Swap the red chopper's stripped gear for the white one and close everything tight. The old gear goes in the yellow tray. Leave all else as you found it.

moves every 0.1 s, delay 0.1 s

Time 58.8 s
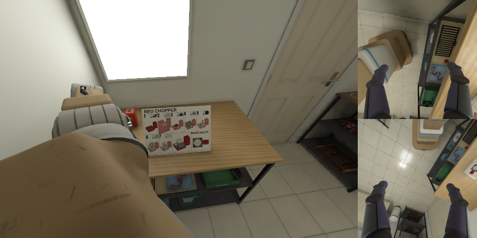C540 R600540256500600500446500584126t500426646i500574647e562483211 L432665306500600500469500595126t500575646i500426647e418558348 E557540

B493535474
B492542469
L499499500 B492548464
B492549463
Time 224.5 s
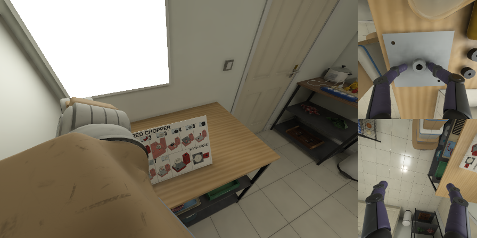C540 R600540256500600500446500584126t500426646i500574647e562482209 L435675302500600500463500593044t500530646i500470647e413565340 E557540

hold
Lt500495500i500505500
hold
Lt500495500i500505500
Lt500499500i500505500
Lt500501500i500505500
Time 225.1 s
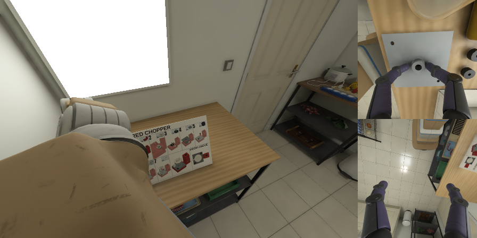C540 R600540256500600499446500584126t500426646i500574647e562482209 L434675302500600500463500593035t500526646i500475647e413565340 E557540

Li500505500
Li500505500
Li500505500
Lt500495499i500506498
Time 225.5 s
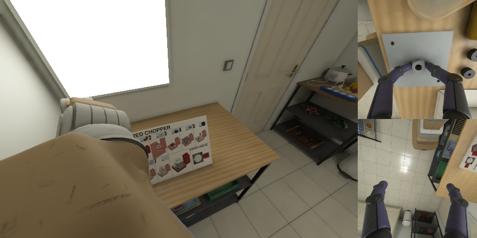C540 R600540256500600500446500584126t500426646i500574647e562482209 L434675302500600500463500593031t500527646i500480647e413565340 E557540

Lt500486496i500517493
Lt500479492i500527487
Lt500478491i500529485
Lt500478492i500530485
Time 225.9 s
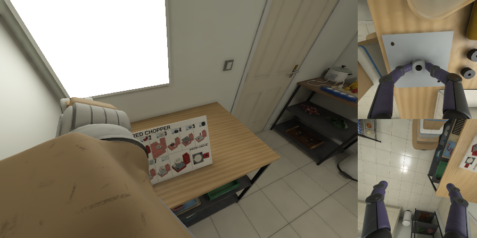C540 R600540256500600499446500584126t500426646i500574647e562482209 L434675302500600500463500593025t500524645i500482646e413565340 E557540

Lt500485495i500523490
Lt500491498i500514495
hold
hold
L500493499
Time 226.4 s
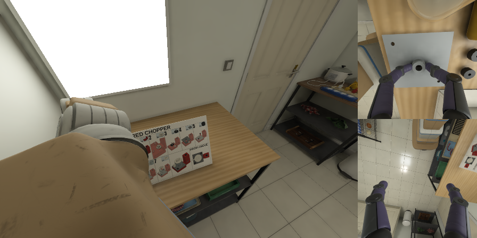C540 R600540256500600499446500584126t500426646i500574647e562482209 L434675302500600500463500593026t500525646i500482646e413565340 E557540

L499487500500499500500
L496478507500493500500
L492472515500487500500
L485471527500485500500t500487496i500517494
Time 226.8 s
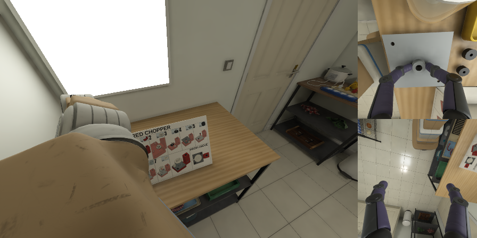C540 R600540256500600500446500584126t500426646i500574647e562482209 L434670303500600500459500591026t500525646i500482646e414561342 E557540

L479476536500486500500t500485495i500520492
L474481540500489500500t500483494i500523490
L471485541500493499500t500481493i500526488
L467487539500493500500t500479492i500529486
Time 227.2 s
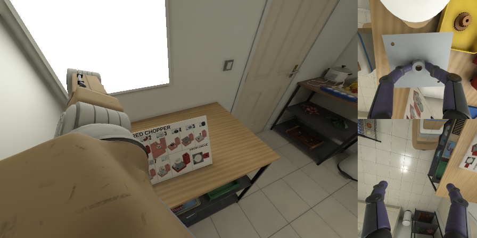C540 R600540256500600499446500584126t500426646i500574647e562482209 L426660317500600500442500581026t500524646i500482646e421545351 E557540

L465487535501491500500t500478492i500530485
L463486532501492500500t500479492
L460486531
L461486531501505500500
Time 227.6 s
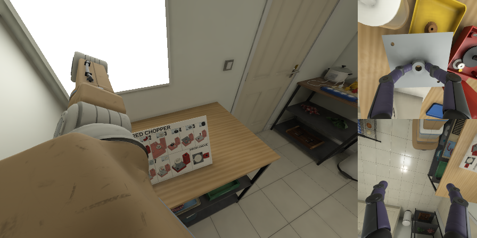C540 R600540256500600500446500584126t500426646i500574647e562482209 L411655333501600500433501574025t500523646i500482646e427536355 E557540

L462486532501511500500
L465487535501515501500
L468488538501516501500
L474490540500516500500
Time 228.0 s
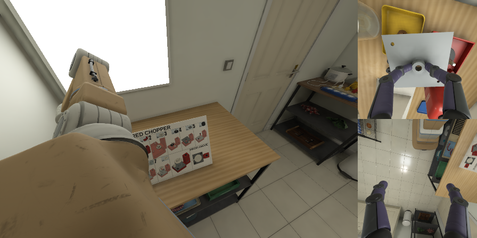C540 R600540256500600500446500584126t500426646i500574647e562482209 L395650348500600500443500582025t500524646i500482646e427535355 E557540

L479493539500516500500
L485500532501513500500
L491506521502508500500
L496507509501504501500
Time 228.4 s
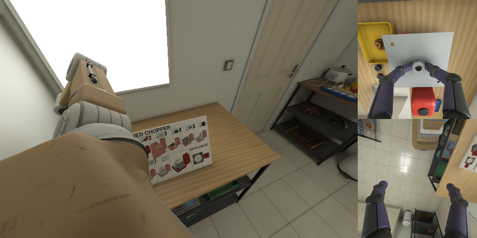C540 R600540256500600500446500584126t500426646i500574647e562482209 L386648364501600499463501593025t500524646i500482646e424539353 E557540

L498505502
L500502499501500500500
hold
hold
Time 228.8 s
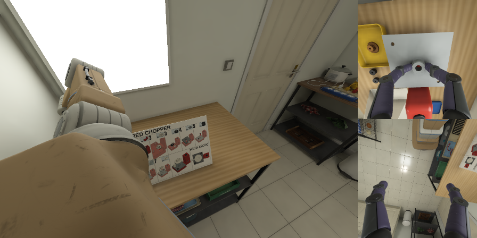C540 R600540255500600500446500584126t500426646i500574647e563482209 L385651367500600500466501594025t500524646i500482646e422541352 E557540

hold
L500501497
L500503497
L500506497
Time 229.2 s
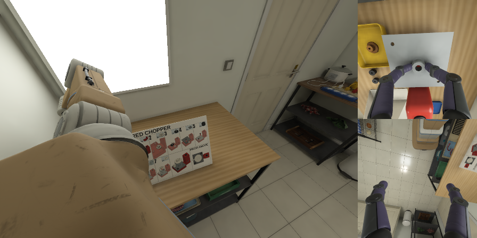C540 R600540256500600499446500584126t500426646i500574647e562482209 L385652366500600500466500594025t500524646i500482646e422542352 E557540

L500508498
L500511498
L500514499
L500514499
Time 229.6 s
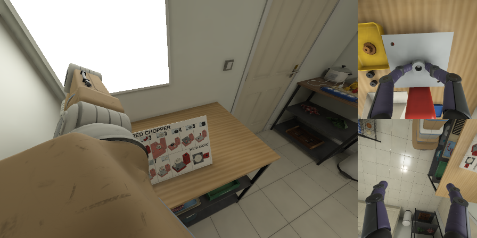C540 R600540256500600500446500584126t500426646i500574647e562482209 L385657366501600500466500594025t500524646i500482646e420544351 E557540

L500513498
L500512498
L500510499
L500509498
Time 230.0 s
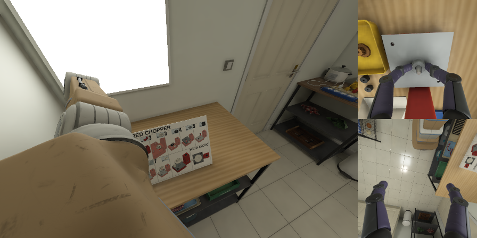C540 R600540256500600500446500584126t500426646i500574647e563482209 L385663366501600500466500594025t500524646i500482646e418549348 E557540

L500508498
hold
L500500499
hold
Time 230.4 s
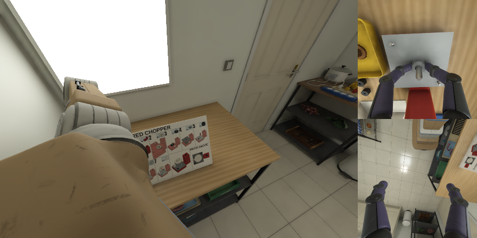C540 R600540256500600500446500584126t500426646i500574647e563482209 L385666366500600500466500594025t500523646i500482646e417552347 E557540

hold
Lt500484494i500523490
Lt500495498i500508497
Lt500501500i500499500
Lt500503500i500497500
Lt500504500i500496500
hold
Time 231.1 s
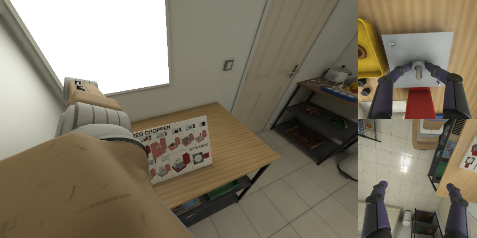C540 R600540256500600499446500584126t500426646i500574647e562482209 L385666366500600500466500594030t500526646i500479646e417552347 E557540

hold
Lt500502500i500498500
L500497498
L500491498i500498500
L500483499t500499500i500496500
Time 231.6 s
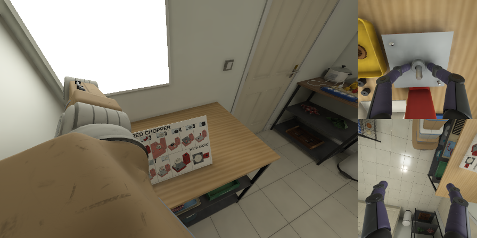C540 R600540256500600499446500584126t500426646i500574647e562482209 L385666366501600500466500594036t500529645i500477646e417552347 E557540

L505479501t500498501i500497501
L512481502
L522488497
L530496489500499500500i500499500
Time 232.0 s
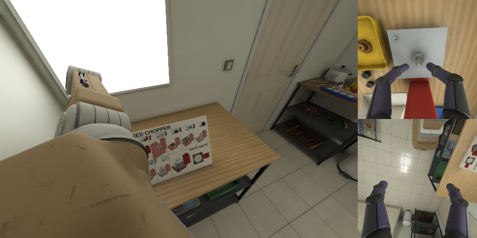C540 R600540256500600499446500584126t500426646i500574647e563482209 L388659367500600500466500594037t500528646i500474647e420545350 E557540

L534502476500496500500
L535505466500494500500
L534506461499494500500
L533507461499495499500
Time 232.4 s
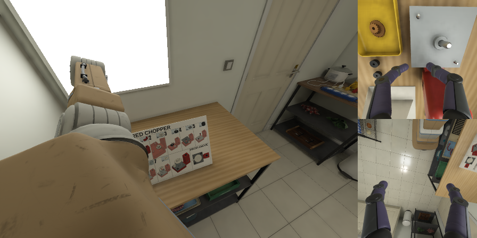C540 R600540256500600499446500584126t500426646i500574647e562482209 L403660357500600501460499592038t500528646i500473647e425539354 E557540

L534508461499495499500
L536509462500496500500
L537509465500497500500
L535509468500498500500
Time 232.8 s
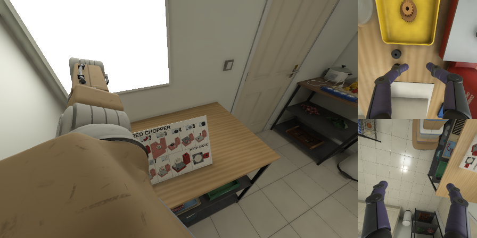C540 R600540256500600499446500584126t500426646i500574647e562482209 L417664341500600500454500589038t500527646i500473647e425539354 E557540

L528507473499498500500
L520504481
L511502489500499500500
L505501495
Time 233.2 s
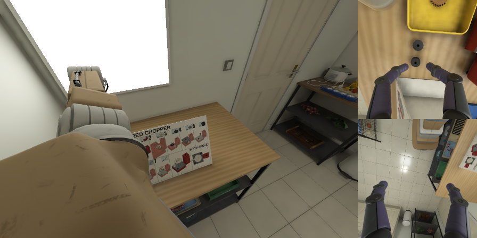C540 R600540256500600499446500584126t500426646i500574647e562482209 L428668332500600500452500588038t500527646i500473647e423544352 E557540

hold
hold
L499498498
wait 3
L499507499
